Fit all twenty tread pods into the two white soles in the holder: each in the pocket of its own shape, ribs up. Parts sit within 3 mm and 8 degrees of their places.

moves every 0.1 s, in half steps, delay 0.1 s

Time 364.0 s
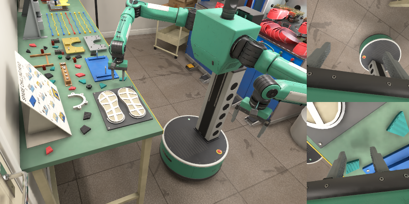C539 R463703544500600501400500498050e478619631 L613667417500600500427500568110e702630434

R509432516498536500500
R511420525500554500500e509458528
R514424529500566500493e511456529
R514444533500572500500
R514470533500574500500
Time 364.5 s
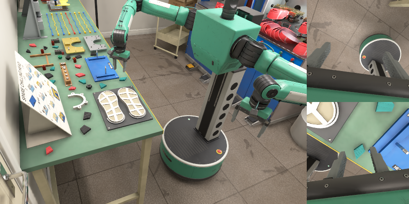C539 R465687549500600500407500536043e480611638 L613667417500600500427500568110e702631434

R513488535500576500500
R514498533500574498500e507492526
R514504529500564498500
R512510523500552500500
R507532516500534500500
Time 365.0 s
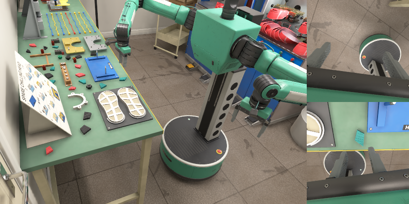C539 R469683557500600500449500586043e482608647 L613667417500600500427500568110e702630434

R502554511500518500500
R501570506
R501570504e493524484
R502552502e495516487
R502526500
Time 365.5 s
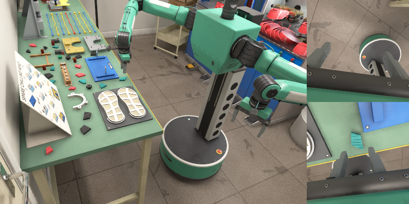C539 R470698559500600501464499593043e481614646 L613667417500600500427500568110e702630434

R502510502
hold
hold
hold
R504524501
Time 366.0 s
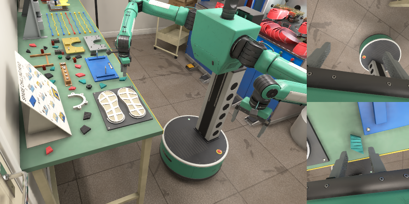C539 R470702559500600500464499593043e481615646 L613667417500600500427500568110e702630434

R506548499500498500500
R506548501
R502532502
R502518502
R502508502
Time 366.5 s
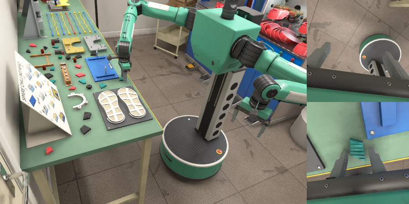C539 R470711559500600501463499593043e480620644 L613667417500600500427500568110e702630434

R500502502
hold
hold
R502498502500500500473
hold
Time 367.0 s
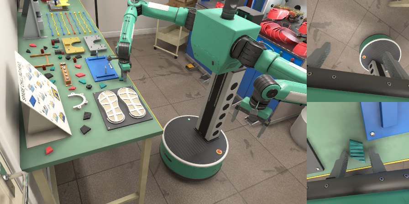C539 R470712559500600501463499593043e480621644 L613667417500600500427500568110e702630434

hold
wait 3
R502490502
R502480502
R502458500500498500500e502478500
R501440494500494500500e502470498
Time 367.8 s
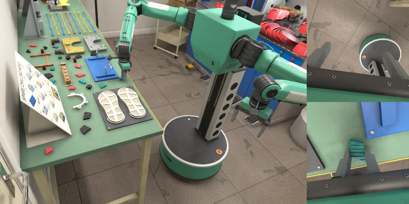C539 R470710559500600501463499593029e480620644 L613667417500600500427500568110e702630434

R505440476498480500500e499474484
R509456457500462500500
R513476435500444500500
R514492419500432500500
R515498413500426500500e491502414
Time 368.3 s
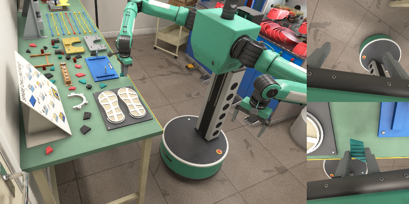C539 R472698549500600500440500580029e479614638 L613667417500600500427500568110e702630434

R516498411500424500500e494506407
R516498411500422502500e498510410
R518500412498422502500e502514411
R515498413498424500500e507508416
R515500413500424500500
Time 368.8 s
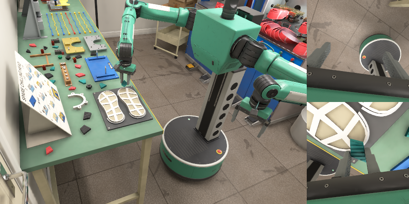C539 R475698525500600501402499521029e478616614 L613667417500600500427500568110e702630434

R515498413500422502500
R517498416498424502500
R515504425498434500500e519518424
R510508439498446500500e519516436
R507510463500464502500
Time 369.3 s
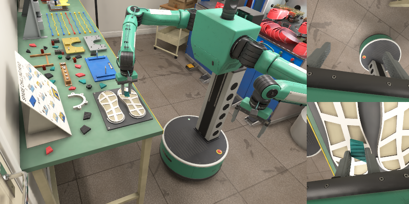C539 R479699502500600501411500455029e481620592 L613667417500600500427500568110e702631434

R503508484500482502500
R501504496
R502498500498498500500
hold
hold
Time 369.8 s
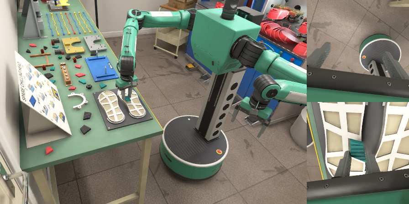C539 R480701496500600500420500439029e483622586 L613667417500600500427500568110e702630434

R500508508500502500500
R502516513
R503514515500504502500
R504506513
R502508509
